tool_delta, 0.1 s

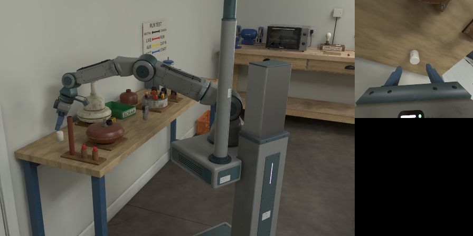R -536 591 1558, -33 94 -4, 14 0 -99, 65. Base. Camera 667, 1 33 94, 100 -2 0

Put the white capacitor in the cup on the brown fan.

R504501510 B500500500
